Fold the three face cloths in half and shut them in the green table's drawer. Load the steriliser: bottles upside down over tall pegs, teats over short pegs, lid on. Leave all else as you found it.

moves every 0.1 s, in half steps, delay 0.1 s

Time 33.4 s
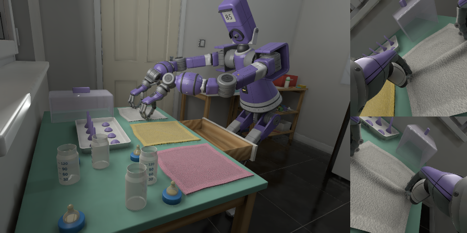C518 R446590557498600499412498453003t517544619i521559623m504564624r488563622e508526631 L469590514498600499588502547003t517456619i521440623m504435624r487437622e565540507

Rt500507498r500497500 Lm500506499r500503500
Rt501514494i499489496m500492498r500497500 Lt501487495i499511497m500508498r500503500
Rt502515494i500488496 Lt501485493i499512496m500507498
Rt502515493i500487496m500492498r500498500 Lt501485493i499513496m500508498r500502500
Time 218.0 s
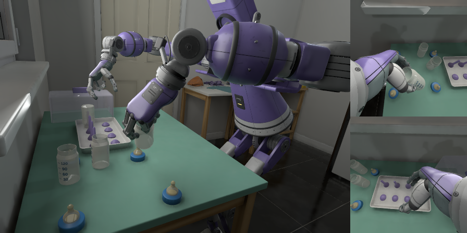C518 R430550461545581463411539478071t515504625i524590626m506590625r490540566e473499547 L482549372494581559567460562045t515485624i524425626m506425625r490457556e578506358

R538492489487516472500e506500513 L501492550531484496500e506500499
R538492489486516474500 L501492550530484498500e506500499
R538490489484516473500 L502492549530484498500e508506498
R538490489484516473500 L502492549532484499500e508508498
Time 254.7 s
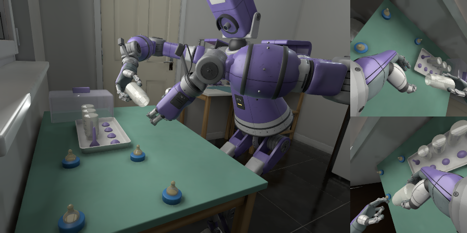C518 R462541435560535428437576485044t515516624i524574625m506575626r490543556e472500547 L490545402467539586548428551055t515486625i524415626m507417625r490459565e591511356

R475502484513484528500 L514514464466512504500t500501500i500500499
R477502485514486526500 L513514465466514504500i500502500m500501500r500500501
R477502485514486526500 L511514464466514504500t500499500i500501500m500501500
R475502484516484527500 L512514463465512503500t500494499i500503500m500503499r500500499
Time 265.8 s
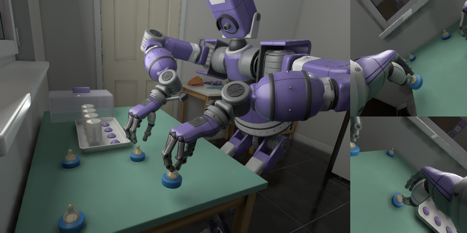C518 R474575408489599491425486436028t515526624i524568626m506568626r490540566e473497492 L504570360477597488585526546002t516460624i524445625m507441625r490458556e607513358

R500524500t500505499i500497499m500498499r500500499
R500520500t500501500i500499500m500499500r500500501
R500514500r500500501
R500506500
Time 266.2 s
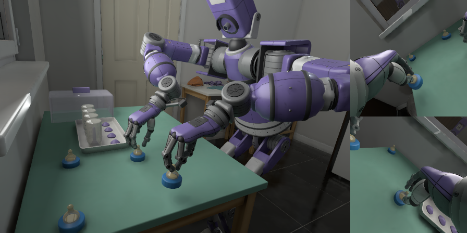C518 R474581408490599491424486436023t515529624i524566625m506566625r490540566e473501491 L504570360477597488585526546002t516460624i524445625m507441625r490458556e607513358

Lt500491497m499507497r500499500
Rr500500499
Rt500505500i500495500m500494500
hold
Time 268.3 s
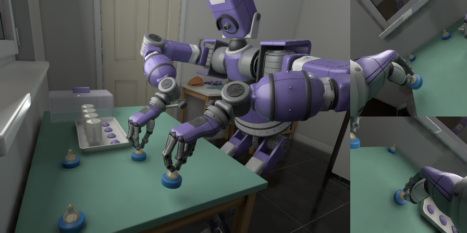C518 R474581408489599491424486436003t516536624i524555626m507554625r490541559e473502491 L504570360477597488585526546001t515461624i524446625m506442625r490457556e607513358

R500480500i498496498r500501499 L492498512500502500500
R500470500 L478498534500506500500t499490497
R492466512 L466498549500510500500
R476466530 L460496558500512500500
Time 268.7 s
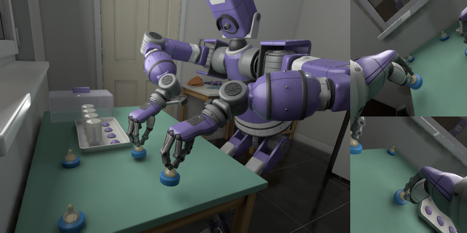C518 R474577408489599491425486436003t515536624i523555625m506554625r490542557e473499492 L502569364477597488586526544001t515461624i524446625m506442625r490457556e605514358

R462470547500502500500 L459496564500514500500e447500494
R457476555500504500500 L459496564500514500500e443498496
R455480562 L456496564500514500500e439502499
R453486565500502500500 L456498564500514500500e434504502
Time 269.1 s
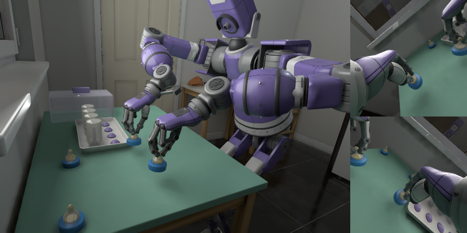C518 R467571417489599491424486437003t515536624i523555625m506554625r490542557e470494503 L493569377476597491590526535001t515461624i524446625m506442625r490457556e593514357

R453494569500504500500 L455496566500514500500
R451500571501504498500 L455494566500514500500
R450502573501504498500e501496572 L456496567500514500500
R453502569e505496570 L457498563499514502500
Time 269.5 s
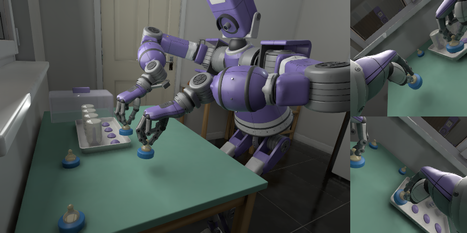C518 R457569432489599491422486439003t515536624i523555625m506554625r490542557e469492519 L483568392475597493593525526001t515461624i524446625m506442625r490457556e579515358

R451500571500502500500e505518580 L456498564499516502500
R453502569500504500500e508524576 L456498564500514500500
R450502573e513528580 L453498565502512501500
R451502571502504501500e516526577 L454500563502512501500
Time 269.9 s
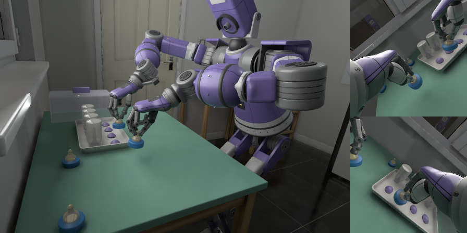C518 R446569448489599491421486441003t515536624i523555625m506554625r490542557e470494536 L473567406475597495595526515001t515461624i524446625m506442625r490457556e564516361

R450504573e520516568 L453504565500510500500
R451504571500504500500e522518565 L451504564500510500500e434502536
R453504569e523524560 L451506564500510500500e436500540
R454508563500504500500 L452506562499508502500e443504539
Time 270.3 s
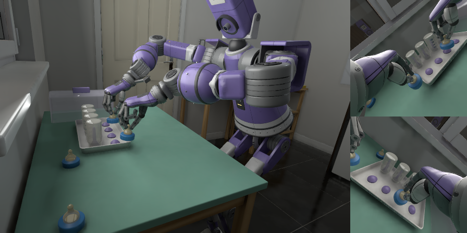C518 R436570463489599492419486443003t515536624i523555625m506554625r490542557e474499551 L463568420475597498596525508001t515461624i524446625m506442625r490457556e550517368

R458516554 L452510562500508500500e447512542
R461520542t500508497r500501499 L451508561502508501500e446506546
R473518528t500507498 L453510558502508501500e451506547
R490508512 L456512553499508502500
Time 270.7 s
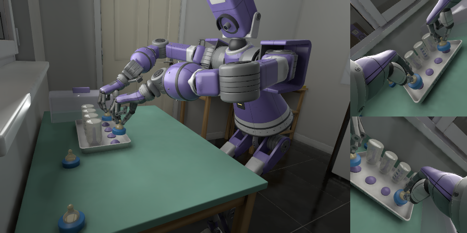C518 R426573475489599492418486444003t515536624i523555625m506554625r490542557e478502559 L452570434474597500597526502001t515461624i524446625m506442625r490457556e537518378

Rm500498499 L461516546499506502500
R500500500 L463520538
L475518524
L489508510
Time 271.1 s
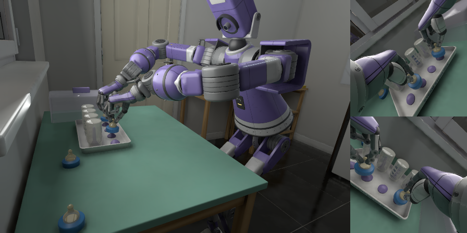C518 R425574477489599492418486444003t515536624i523555625m506554625r490543556e478503559 L443573444474597500597526497001t515461624i524446625m506442625r490457556e529521387

hold
L500498500
L500500500
R501502498502500501500 L499504502502500497500
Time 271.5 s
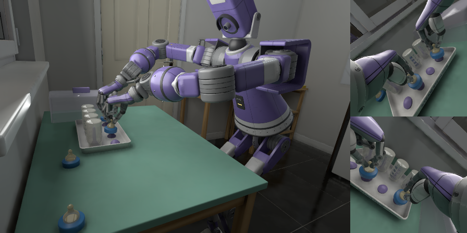C518 R425574477489599492418486444003t515536624i523555625m506554625r490543556e478503559 L441574445474597500596526498001t515461624i524446625m506442625r490457556e528522389

R502506494507500504500 L497506501502500489500
R501510491511500505500 L494510501503500488500
R500514493511500505500 L494512501503500488500
R501516496508500503500 L496514502
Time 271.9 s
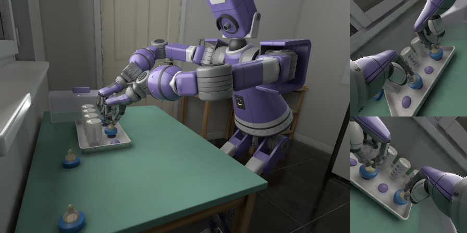C518 R425576476486599498419487443003t515536624i523555625m506554625r490543556e477503557 L441576446481598502598519498001t515461624i524446625m506442625r490457556e527522390

R501514498 L497514501499500497500e496498507
R500512500 L500514500
R500510500 L500508500
R500508500 L502508501
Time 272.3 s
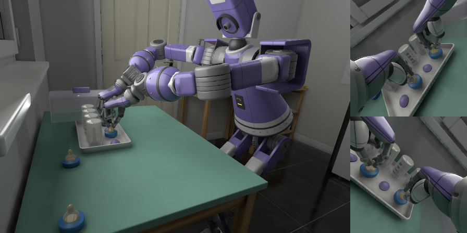C518 R425579476485599500419488443003t515536624i523555625m506554625r490543556e475504555 L440579446483599502599517498001t515461624i524446625m506442625r490457556e526522392

R500506500 L500506500
R500504500 L500504500
hold
hold
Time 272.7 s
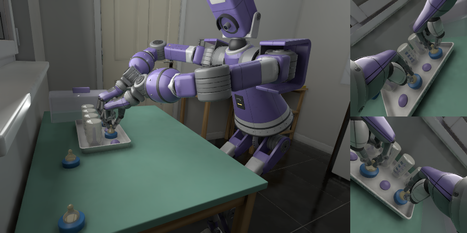C518 R425580476485599500419488443003t515536624i523555625m506554625r490543556e475504555 L440580446483599502599517498001t515461624i524446625m506442625r490457556e526522392

hold
R500502500t500505498i500497499m500499499 L500502500t499492497i499503499m500504498
Rt500502500i500499500m500499500 Lt500497499i500501499m500502499
Rt500499500i500501500m500501500 Lt500501500i500499500m500499500
Rt500499500i499501500m500501500 Lt500501500i500498500m500499500
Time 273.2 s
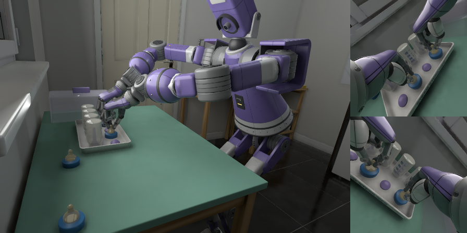C518 R425580476485599500419488443004t515536624i524556625m506555625r490543556e475505555 L440580446483599502599517498002t515461624i524446625m506442625r490457556e526523392

Rt500498500i500502500m500502500 Lt500502500i500498500m500498500
Rt500497500i500503500m500503500 Lt500502500i500497500m500497500
Rt500494500i500507500m500508500r500499501 Lt500508500i500494500m500494500r500501501
Ri500507500m500509500r500499505 Lt500509500i500491500m500491500r500501505
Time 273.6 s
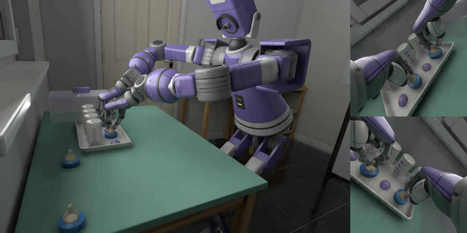C518 R425580476485599500419488443010t514533624i523558625m506557625r490543556e475504555 L440580446483599502599517498008t515464625i524443625m506439625r490457556e526523392

Rr500497506 Lm500495501r500503506
Rr500498507 Li500496501m500499501r500502507
Ri500501500r500499505 Lm500503501r500501505
Lm501502500
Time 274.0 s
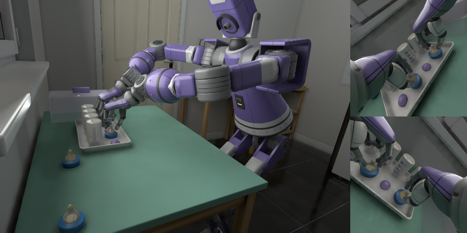C518 R425580476485599500419488443021t515529624i523565625m506565625r490540563e475504555 L440580446483599502599517498023t515472625i524434625m506433626r490460563e526523392

Rr500500502 Lr500500502
hold
hold
R500490500 L500490500
R500480500t500498500i500502500m500502500 L500480500t500502500i499498500m500498500
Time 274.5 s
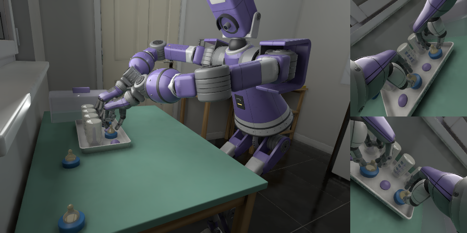C518 R425580476485599500419488443022t515529624i523565625m506566625r490540566e475504555 L440580446483599502599517498022t515472625i524434626m507434626r490460566e526523392

R500468500 L500468500
R501462498 L502464497
R507458490497500501500 L514468475501498498500
R511454479497498501500 L524472451501494498500e526476460
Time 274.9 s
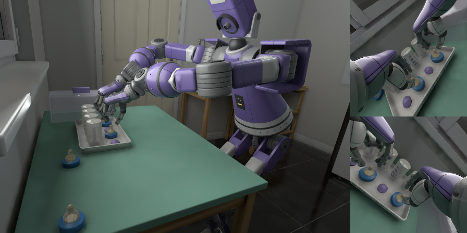C518 R425573475485599500419488443025t514527624i523567625m506567625r490540566e476502556 L441573445483599502599517498026t515474625i523433626m507433626r490460566e526520391

R514454471497496501500 L530474439500494500500e537478450
R514456464496496499500 L532476432500492500500e543482449
R511464457 L531476430500492500500e542480453
R509470446497498501500 L529478423498492499500
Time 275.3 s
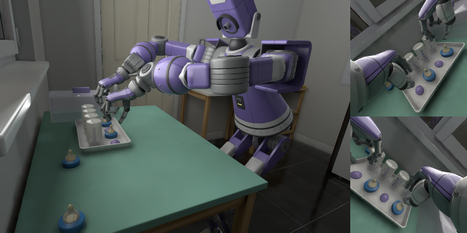C518 R428563468485599496420486441026t514527624i523567625m506567625r490540566e476498555 L448568431483599502598517504026t515474625i523433626m507432626r490460566e534515381

R509480439e482482450 L523484420498490499500
R506488435498498499500e481486445 L516492420500486500500
R506490432497498501500e483486441 L508496414500484500500
R508492433497500501500e485492445 L503502414500486500500
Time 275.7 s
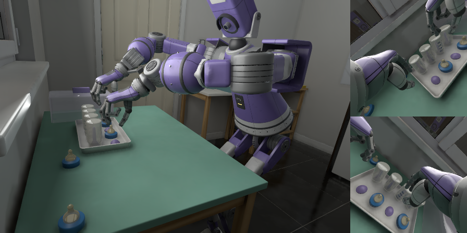C518 R429559455485599495421485441026t514527624i523567625m506567625r490540566e472495545 L452565413482598500598517512026t515474625i523433626m507432626r490460566e544512372

R508490433497500501500e487498444 L502502416498486499500
R506490432497498501500e489496443 L503502414497486501500
R505492434497498501500e492496442 L503504414499486502500
R503494433497498501500e494496439 L501504415500486500500
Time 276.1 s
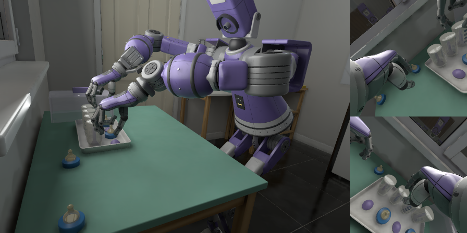C518 R431557440485599493421484440026t514527624i523567625m506567625r490540566e469493532 L453565394483598497596518523026t515474625i523433626m507432626r490460566e551512367

R501498432497498501500 L501502415500484500500
R499502432t501499500i500501500 L502502413499484502500
R496508433497498501500 L502504413497486501500
R494510432 L503504411497484501500
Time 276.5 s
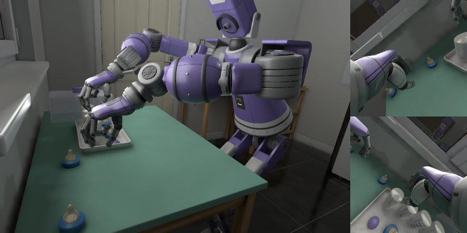C518 R431557425485598492422483440026t515526624i523567625m506567625r490540566e469493518 L453566375483598495593518533026t515474625i523433626m507432626r490460566e556513365

R491510432497500501500 L502504416500484500500e508496495
R491510432497498501500m500501500 L502504416500486500500t500501500i500499500m500499500
R492512435497498501500 L501504415499486502500
R492514435 L500510416499486502500
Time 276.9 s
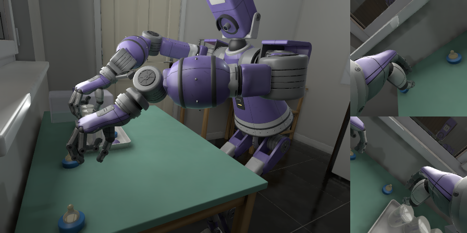C518 R429559410485598490423482439027t515526624i523568625m506568625r490540566e470497504 L454567356484598493588518543027t515474625i523432626m507432626r490460566e558513364

R492520440497500501500 L499516421497486501500
R491526444 L497522427497486501500
R490534457 L493524441499488502500
R490540467 L496524452500492500500
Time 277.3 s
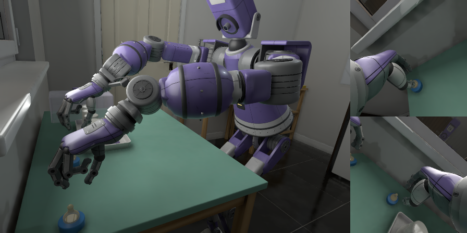C518 R427564397486598489423482439027t515526624i523568625m506568625r490540566e473503490 L453571339484598490583519552028t515475625i523432626m507432626r490460566e556515365

R491544477 L497514472e487502508
R494540484499498502500
R495524492
hold
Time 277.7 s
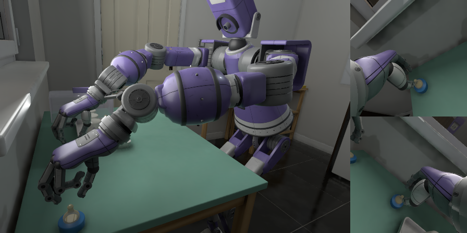C518 R426573392485598488423481438027t515526624i523568625m506568625r490540566e477511482 L453573334484598490582519554028t515475625i523432626m507432626r490460566e553517366

hold
hold
hold
R498510499 L501512503
R498522499t500499500 L501522506t500499500i500501500m500501500
